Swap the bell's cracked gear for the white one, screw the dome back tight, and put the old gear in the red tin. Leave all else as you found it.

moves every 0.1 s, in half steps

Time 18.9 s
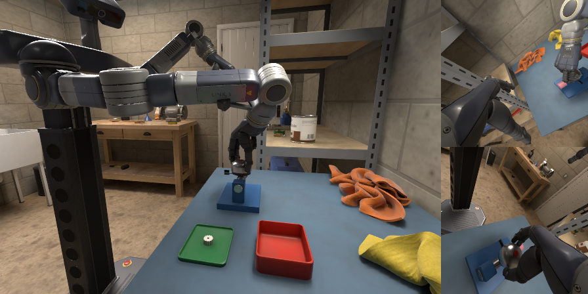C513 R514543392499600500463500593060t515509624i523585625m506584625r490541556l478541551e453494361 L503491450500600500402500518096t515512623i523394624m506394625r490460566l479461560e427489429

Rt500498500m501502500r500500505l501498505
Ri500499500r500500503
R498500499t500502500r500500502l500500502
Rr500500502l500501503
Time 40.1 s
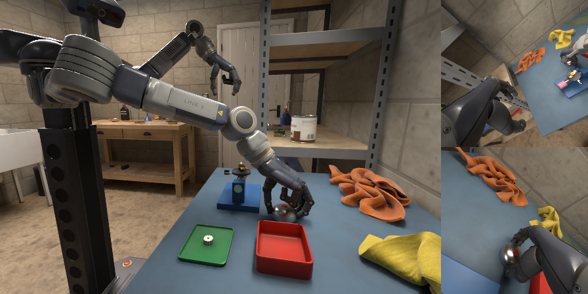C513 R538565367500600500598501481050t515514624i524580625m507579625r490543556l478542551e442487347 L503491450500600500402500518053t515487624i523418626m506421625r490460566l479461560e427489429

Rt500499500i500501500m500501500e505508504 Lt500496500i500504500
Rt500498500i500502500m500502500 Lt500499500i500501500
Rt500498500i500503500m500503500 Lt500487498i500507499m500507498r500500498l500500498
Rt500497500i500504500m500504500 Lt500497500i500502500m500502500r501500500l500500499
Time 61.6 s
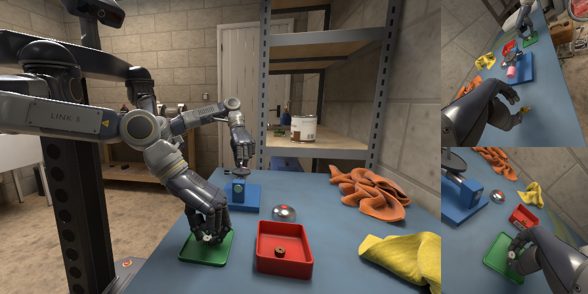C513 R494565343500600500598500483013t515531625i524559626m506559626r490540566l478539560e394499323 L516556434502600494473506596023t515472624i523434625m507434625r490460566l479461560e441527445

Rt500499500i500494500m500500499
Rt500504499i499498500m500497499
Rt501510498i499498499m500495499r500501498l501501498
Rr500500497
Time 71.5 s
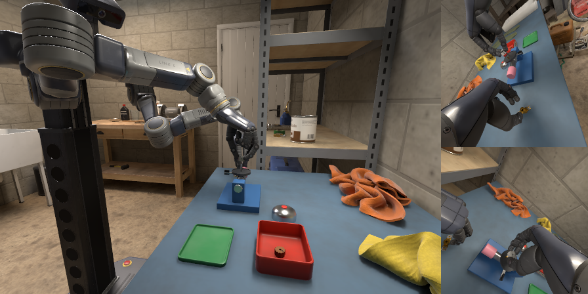C513 R515538396501600500598499483011t515533624i524558625m506559625r490543556l478542551e435477342 L516556434502600494473506596023t515472624i523434625m507434625r490460566l479461560e441527445

R499510502
R497508503
R497508503
R497510501
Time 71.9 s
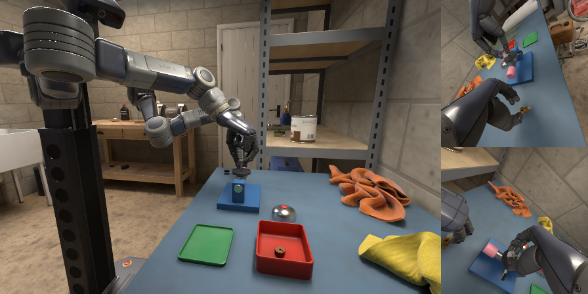C513 R515540396500600500598499482011t515533624i524558625m506559625r490543556l478542551e436479341 L516556434502600494473506596023t515472624i523434625m507434625r490460566l479461560e441527445

R499510502
R499508502
R499508502e505502504
R497510501e503498503
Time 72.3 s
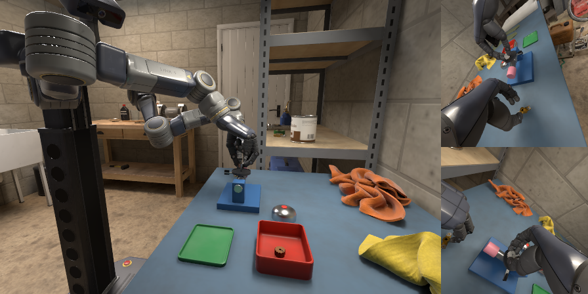C513 R515543396500600500598500482011t515533624i524558625m506559625r490543556l478542551e436480342 L516556434502600495473506596023t515472624i523434625m507434625r490460566l479461560e441527445

R497510503e505504504
R497506503
hold
Rt500506499i500496499m500497499
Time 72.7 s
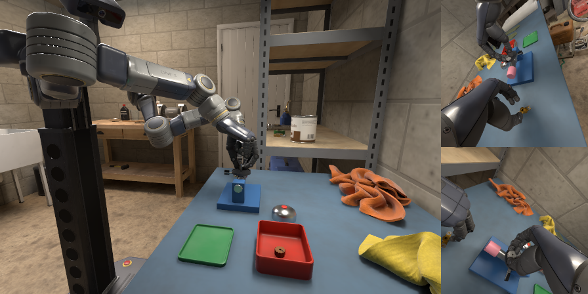C513 R515544396501600500598499483011t514533624i524558625m506560625r490543556l478542551e436480342 L516556434502600494473506596023t515472624i523434625m507434625r490460566l479461560e441527445

hold
hold
hold
L497510501500502500500
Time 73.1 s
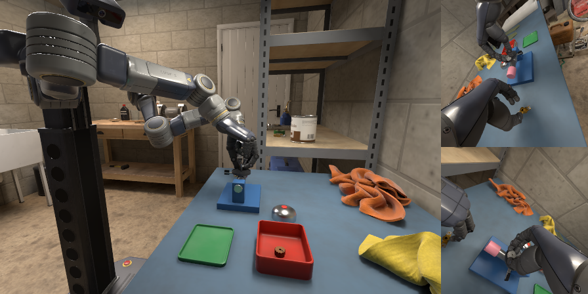C513 R515544396501600500598499482011t514533624i524558626m506560625r490543556l478542551e436480342 L516556434502600494473506596023t515472624i523434625m507434625r490460566l479461560e441527445

L497522501498504499500
L499528504498504499500
L499528504t500497500i500503500m500504500
L499518502i500504500m500505500
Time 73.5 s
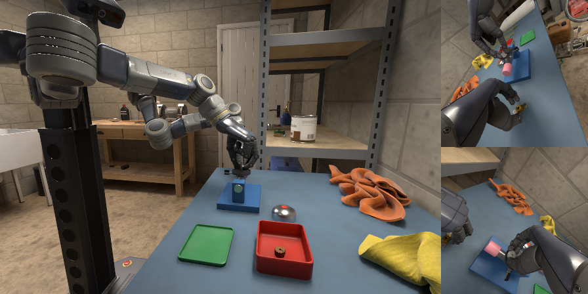C513 R515544396500600500598500482011t514533624i524558626m506560625r490543556l478542551e436480342 L516562434502600494475506597022t515472624i523435625m507435625r490460566l479461560e440530447

L497508501t500497500i500504500m500505500
L497504501t500497500i500504500m500505500
Rt502506498 Li500504500m500505500
Lt500497500i500504500m500505500
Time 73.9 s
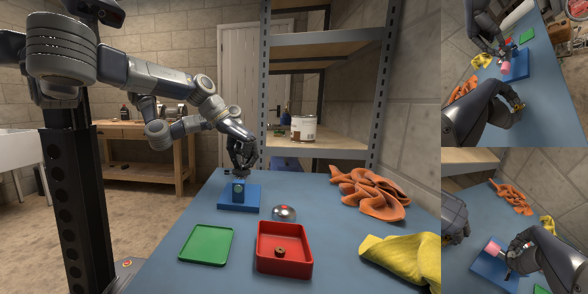C513 R515544396501600500598499482011t514533624i524558626m506560625r490543556l478542551e436480342 L516564434502600494475506597012t515468624i523440625m507441626r490460566l479461560e440530447

Lt500497500i500504500m500506499
Lt500497500i500504500m500506499
Lt500501500i500505500m500500499
Lt500497499i500501499m499501499
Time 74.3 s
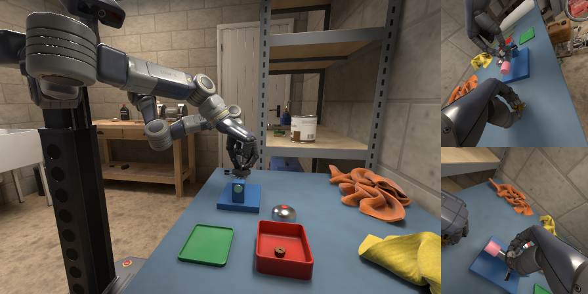C513 R515544396501600500598499482011t515533624i524558626m506560625r490543556l478542551e436480342 L516563434502600494475506597009t515468625i524444626m507445626r490460566l479461560e440530447

Lt500492498i499501499m499503499r500500499l500500499
Rt501505499i499497499m500497499 L497496503t501490498i499501499m500504499r500500497l500500497
Rt500502500i500499500m500499500 L497478503i499503499l501500497
Rt500499500i500501500m500501500 L497456501t500493498i499505499m500504498r500500497
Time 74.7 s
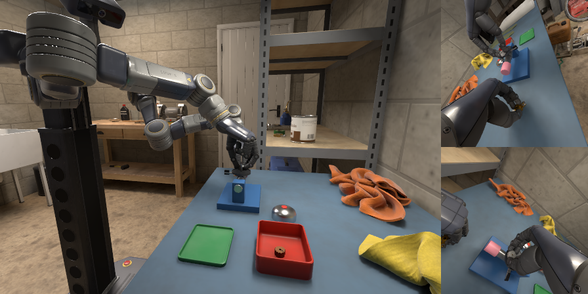C513 R515544396500600500598500482011t515533624i524558626m506560625r490543556l478542551e436480342 L516562434502600494475506597007t516466624i523443625m507445626r490460563l479461557e440530447

Rt500498500i500502500m500502500 L499432502r500500497l501499498e519468490
R499494502t500497500i500503500m500503500 L499416502l500500498e520458486
R499476502t500496500i500504500m500504500 L498412495500492500500r500500497l500500498e515454482
R500456500i500506500r500499502l500499501 L497416484500482500500r500500497l500500498
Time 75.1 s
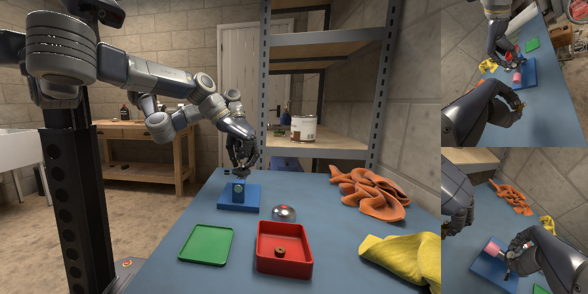C513 R515542396500600500598500483018t515530624i525562626m506564625r490543556l478542551e436479342 L516545433502600494472506596007t515466624i523444626m506445625r490460560l479461555e443522444

R503444486t500490500i499513500m500510500r500500504l501498505 L495430473500472500500
R510442467t500482500i499519500m500518500r500499504l500499503 L496446464500464500500
R524462434t500478500i499522500m500522500r500497504l501498505e479490486 L496460452500452500500r499499499l500499499
R536488407r500498504l501499504e477504481 L496470441500440500500
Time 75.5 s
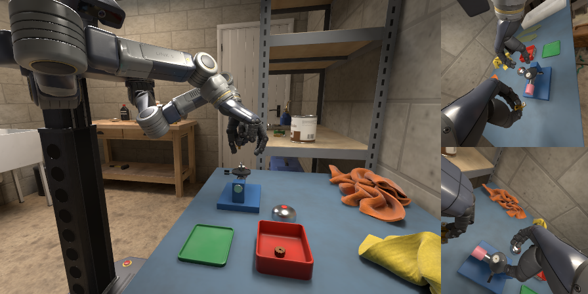C513 R518532388500600500598500483053t514513625i524581626m506581626r490541560l478540555e432475339 L515533425503600495447506585007t515466624i523444626m506445625r490460558l479460553e437518438

R539498391500502500500r500498504l501499504e480518480 L496480435500436500500
R540500389r500500502e486524484 L494486434500434500500t500492498r500499499l500499499
R542500390r500500502e496522492 L494492434500432500500t500491497i499505498m500504498
R541498393r500500502l500500501 L496492435498432499500t500490497m500505498r500499499l500499499
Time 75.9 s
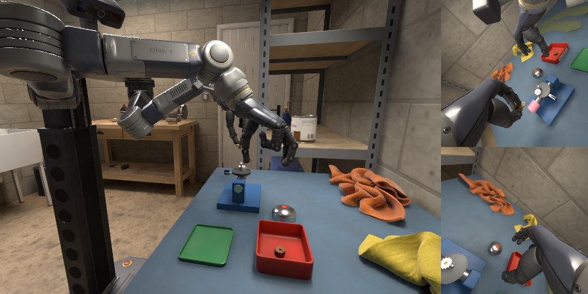C513 R527532363500600500598500482069t514504624i523589626m506589625r490540564l479539559e429479336 L515530411505600497413505549007t515466624i523444626m506445625r490459557l478459552e424518433

R539498399 L496492435498432499500t500489497i499506498r500499499
R535498409498502499500 L495494437500434500500m499505498
R524498432 L495498443500440500500r500499499
R516498457 L497504456498450499500
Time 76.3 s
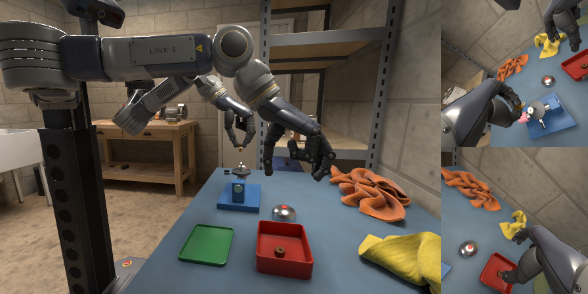C513 R534532343500600500598500481069t514504624i523589626m506589625r490540566l478539560e431484337 L514529396506600500400506503006t515465624i524444626m506446625r490458556l478458551e423513431

R507498479 L497516473499468497500
L498524489498482499500
R497496503500500500500 L499518497t500492497i499505498m500504498
Lt500493498i499504498m500503499
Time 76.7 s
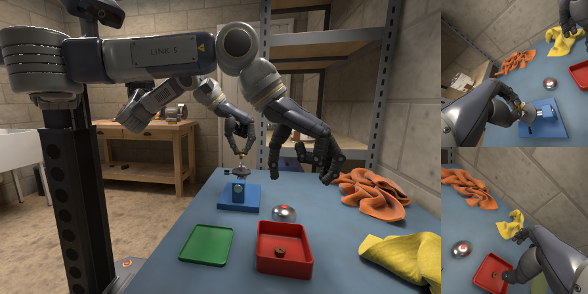C513 R536532340500600500598500481069t514504624i523589626m506589625r490540566l478539560e432485337 L514533392506600501401506486006t515465624i524444626m506446625r490457556l478458551e425512431

L497500503
L497498503
hold
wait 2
R499496504 L499496504
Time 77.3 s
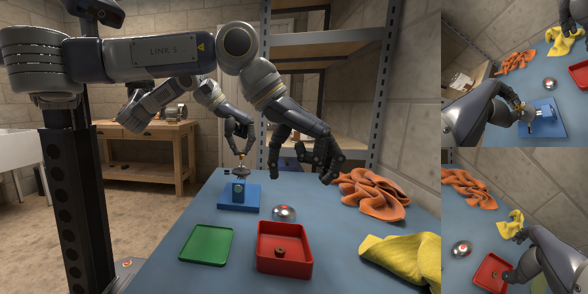C513 R536532340500600500598500481069t514504624i523589626m506589625r490540566l478539560e432485337 L514533392506600500401506486007t515466624i523444625m506445626r490457556l478458551e425513431

hold
hold
hold
L497500503504500499500
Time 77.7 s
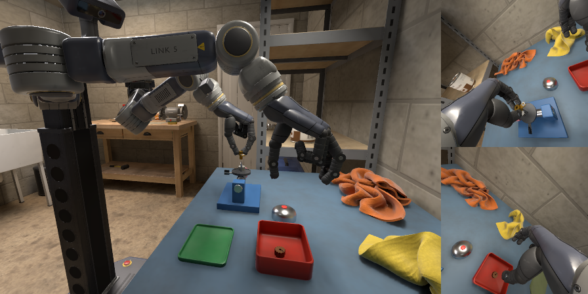C513 R536532340500600500598500481069t514504624i523589626m506589625r490540566l478539560e432485337 L514533392506600501401506486007t515466624i523444625m506445626r490457556l478458551e425513431

L499500502511500498500
L501502503511500498500
L499506504
L497508503
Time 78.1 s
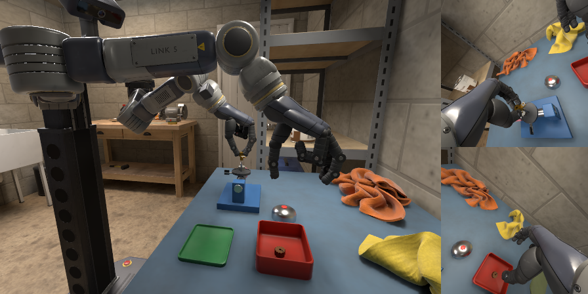C513 R536532340500600500598500481069t514504624i523589626m506589625r490540566l478539560e432485337 L514534392507600507401508487007t515466624i523444625m506445626r490457556l478458551e426512432

L497508503500500500500e501496498
L499508504
L497508501
L497510501
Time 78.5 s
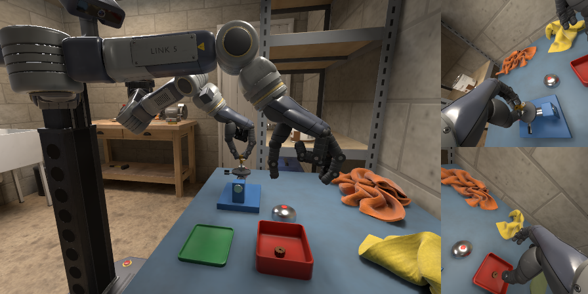C513 R536532340500600500598500481069t514504624i523589626m506589625r490540566l478539560e432485337 L514536392507600507401508487007t515466624i523444625m506445626r490457556l478458551e425513432

L499510504
L499510504
L497508503
L497508503
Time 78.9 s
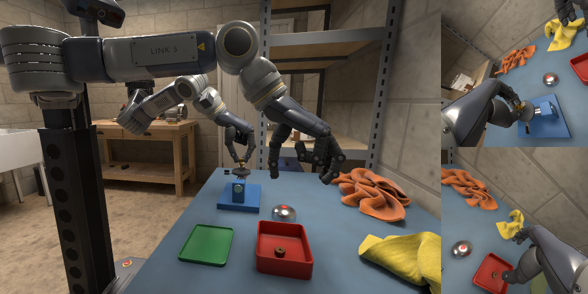C513 R536532340500600500598500481069t514504624i523589626m506589625r490540566l478539560e432485337 L514539392507600507401508487007t515466624i523444625m506445626r490457556l478458551e425514432

L499508504
L499508504
L499510504
L499510504
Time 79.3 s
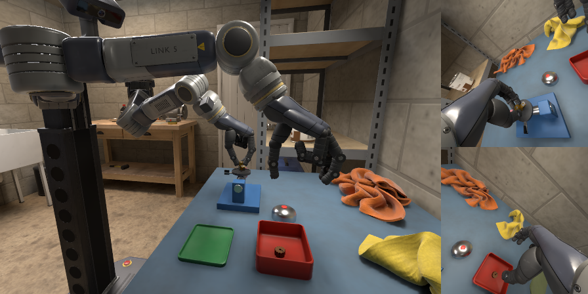C513 R536532340500600500598500481069t514504624i523589626m506589625r490540566l478539560e432485337 L514541392507600507401508487007t515466624i523444625m506445626r490457556l478458551e425515432

L499508504
L499506504
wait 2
Lt501494498i499503499
Lt500498500i500501500m500501500
Lt500501500i500499500m500499500
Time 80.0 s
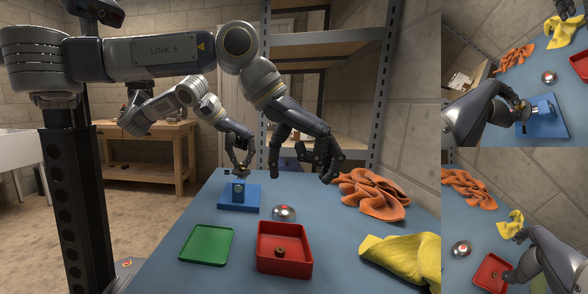C513 R536532340500600500598500481069t514504624i523589626m506589625r490540566l478539560e432485337 L514542392507600507401508487008t515467624i524443625m506445626r490457556l478458551e425516433

Lt500502500i500498500m500498500
Lt500503500i500497500m500496500
L497498501t500504500i500496500m500495500
Lt500506500i500493500m500490500r500500503l501502502
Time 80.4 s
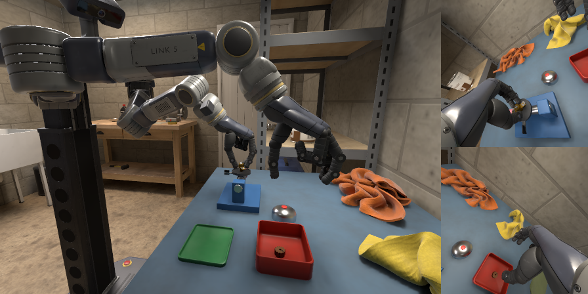C513 R536532340500600500598500481069t514504624i523589626m506589625r490540566l478539560e432485337 L514542392507600507401508487016t515470624i524439625m506441626r490457556l478458551e425516433

Lt500503500i500494500r500501504l500501502
Lr500502507l500502505
Lr500501504l500500504
Lr500499503l501500502
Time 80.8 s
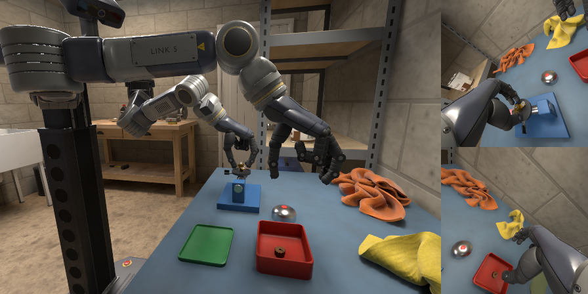C513 R536532340500600500598500481069t514504624i523589626m506589625r490540566l478539560e432485337 L514542392507600507401508487024t515473624i524434625m506434626r490459563l478460556e425516433

Lr500500502l501500502
R498498506 L499494504t500503500i500496500m500497500l500500502
R498502523e507496505 L499478504t500512500i500488500m500488500
R501508545e510494508 L498460506500502500500t500515500i500485500m500485500r500500502l500500502
R504514572e516494514 L496450524500512500500r500500502
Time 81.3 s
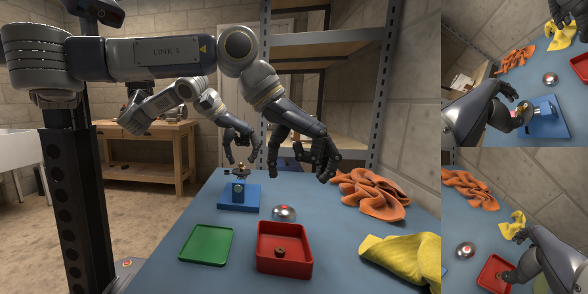C513 R536533344500600500598500481069t514504624i523589626m506589625r490540566l478539560e432484338 L514538392507599507401508487044t515482625i524424626m506423626r490459565l478460559e425514432

R505522591 L492450546499524502500r500501501
R507534594498500499500 L489462577498540506500l501501500e473514499
R505546585 L487476600500552506500e475518504
R502566558 L487486612500558506500e494516506
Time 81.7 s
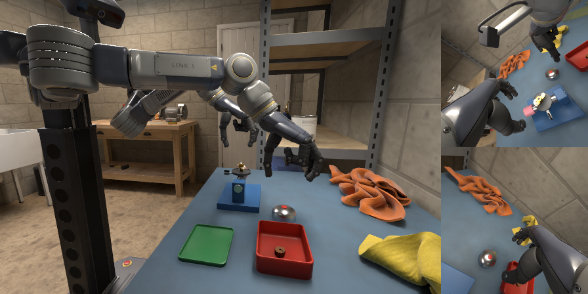C513 R538540363500600499598500481069t514504624i523589626m506589625r490540566l478539560e437484342 L512530407505600504401505515055t515488624i524419625m506418626r490460566l479461559e419517432

R501576532 L488488615500562506500e518502504
R499566515 L488486615501564504500
R498546506 L487484612501562504500
R497522501 L489482607499558504500
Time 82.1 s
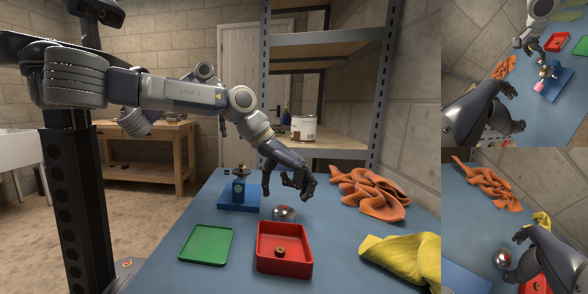C513 R538555367500600500598500481069t514504624i523589626m506589625r490540566l478539560e439491344 L510527431503600502419501558055t515488624i524418625m506418626r490460566l479461559e426517433

R497506501 L489484596499554504500
L490490575501542504500e565470519
L494494553501528504500e545468512
L497494526501514503500e525478507
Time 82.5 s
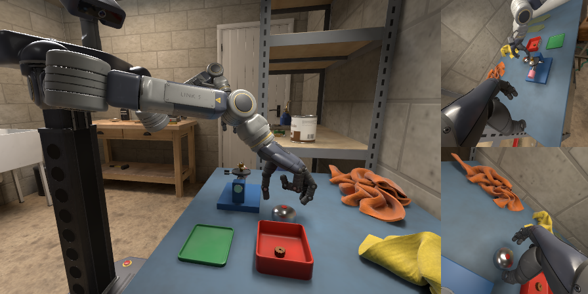C513 R538556368500600500598500481069t514504624i523589626m506589625r490540566l478539560e439492343 L509525448501600500441501581055t515488624i524418625m506418626r490460566l479461559e440511437

L497498509
hold
L499500502500500500500
R499500504t501504500i500499500m500497500
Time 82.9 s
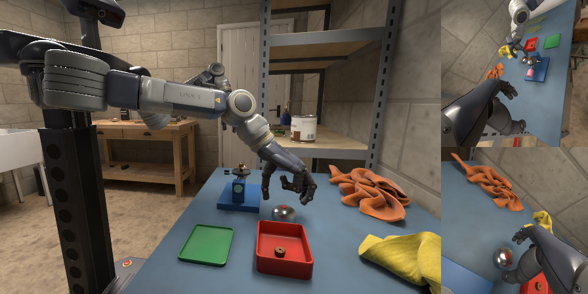C513 R538556367500600500598500481069t514504624i523589626m506589625r490540566l478539560e439492343 L508524449500600501442500582055t515488624i524418625m506418626r490460566l479461559e441510437

R499514504i500497500m500496500 L499498504
R499530504
R499540504t500501500i500502500m500499500
R499538502t500507500i500499500m500497500r500501499l500500499
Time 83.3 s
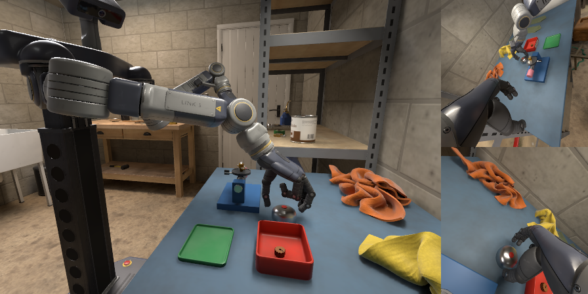C513 R538562368500600500598500481063t515508624i523587626m506585625r490540566l478539560e440495344 L508524449500600500442500582055t515488624i524418625m506418626r490460566l479461559e441510437

R499526502t500502500i500499500r500501500l501500500
R499510504501500498500t500510500i500490500m500489500
R497502503t500504500i500490500m500493500r500500501
Rt500499500i500490500m501500500
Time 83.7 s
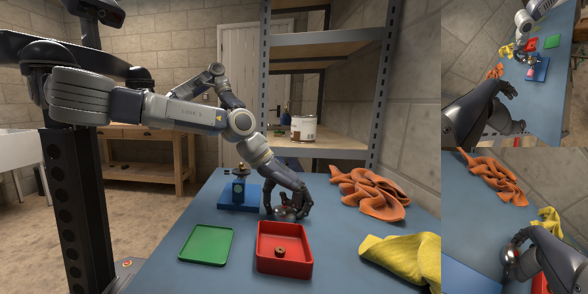C513 R538565368501600500598500481053t515512625i523580626m506580626r490541566l479539560e440498344 L508524449500600500442500582055t515488624i524418625m506418626r490460566l479461559e441510437

Rt500507499i500500499m500496498
Rt501521497i500496499m500491497r500500497l500500498
Rt502532493i499491498m500486496l500500497
Rt502531493i499488498m500485496r500500497
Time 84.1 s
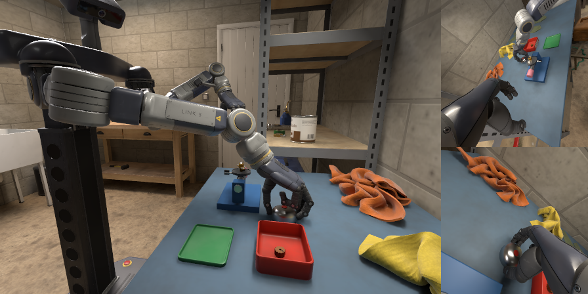C513 R538566368500600500598500481051t515514624i524580625m506580625r490540564l479539558e440498344 L508524449500600501442500582055t515488624i524418625m506418626r490460566l479461559e441510437

Rt502531493i498485498m500482496r500500497l501500497
Rr500500497
Rr500500497l501501498
R499482504500490500500i499486498r500500497l500500498
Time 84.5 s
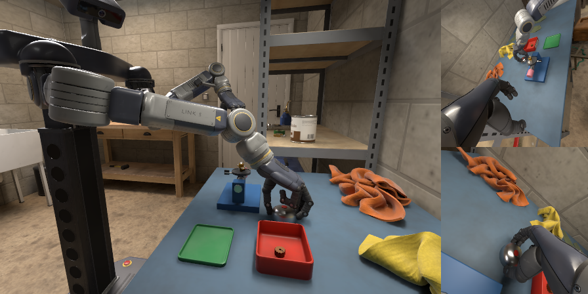C513 R538566368500600500598500481050t515514624i524579625m506580625r490540561l479539555e440498344 L508524449500600501442500582055t515488624i524418625m506418626r490460566l479461559e441510437

R499460502500476500500
R497432501500460500500r500501497l500500498
R496412501500446500500e490482488
R497398503500434500500e498482499
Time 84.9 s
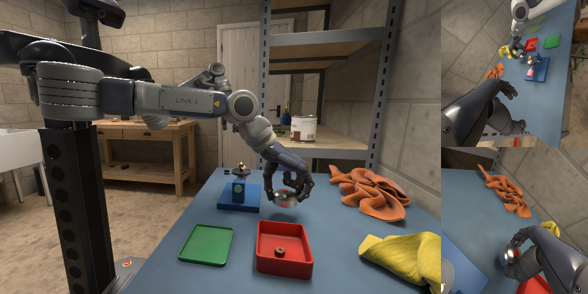C513 R538553368500600500600500509050t515514624i524579625m506580625r490541557l479540553e437495342 L508524449500600500442500582055t515488624i524418625m506418626r490460566l479461559e441510437

R494394506500426500500r499501499l500501499e513488511
R483416517500420500500e518492519
R472444530498418499500e529494525
R464462540498420499500r500502499l500501499
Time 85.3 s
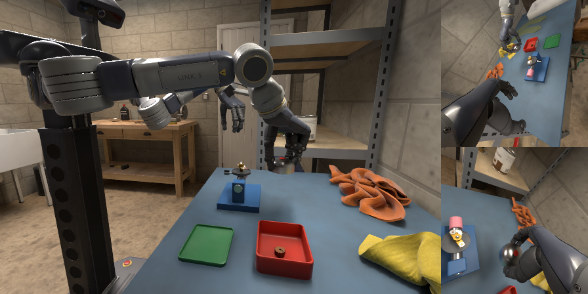C513 R535534371500600500578500562050t515514624i524579625m506580625r490542557l478541552e440492344 L508524449500600500442500582055t515488624i524418625m506418626r490460566l479461559e441510437

R456480546500420500500
R451492548500420500500
R447498551500420500500e531494537
R449498552498420499500
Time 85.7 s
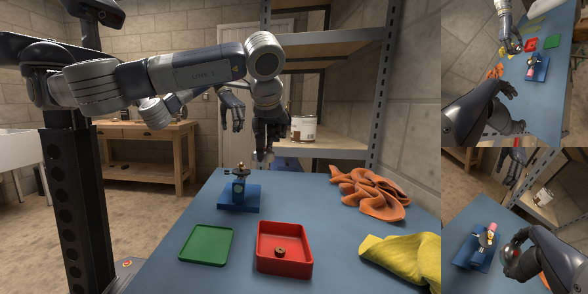C513 R525532381500600501529499596050t515514624i524579625m506580625r490543556l478541551e446492350 L508524449500600501442500582055t515488624i524418625m506418626r490460566l479461559e441510437

R450498550498422499500
R454500545497430501500
R461502537497442501500
R473512527499460502500
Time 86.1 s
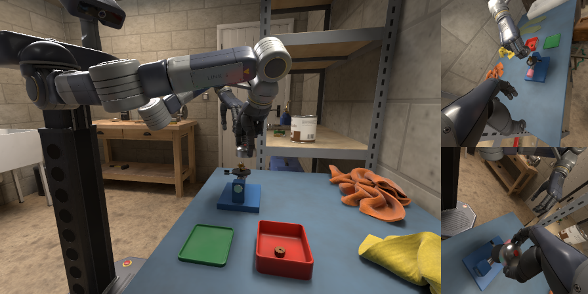C513 R516532390501600500476500597050t515514624i524579625m506580625r490543556l478541551e451492358 L508524449500600500442500582055t515488624i524418625m506418626r490460566l479461559e441510437

R483522517500476500500
R491518507500490500500
R495506502
hold
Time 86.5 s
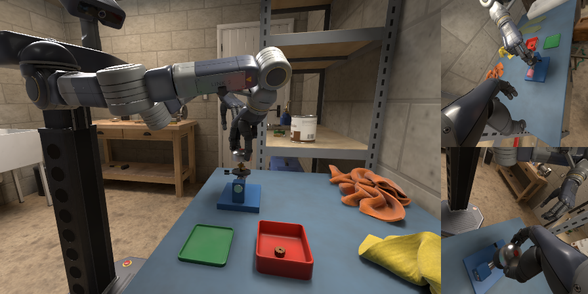C513 R514535392500600501466500594050t515514624i524579625m506580625r490543556l478541551e452493360 L508524449500600501442500582055t515488624i524418625m506418626r490460566l479461559e441510437

hold
R496512501
R496526499497500501500
R496530499t503532493i498486498
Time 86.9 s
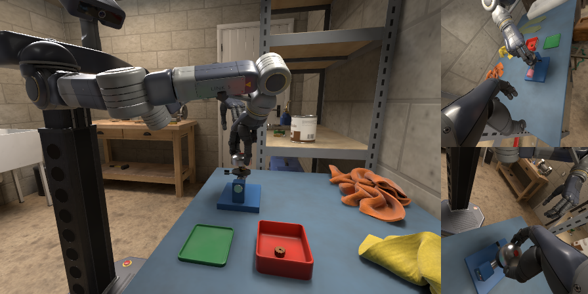C513 R514539392500600500466500594050t515514624i524579625m506580625r490543556l478541551e452495360 L508524449500600500442500582055t515488624i524418625m506418626r490460566l479461559e441510437

R497524503e502506505
R497518503e503500503
R497512503e504506506
R497506501e501504504
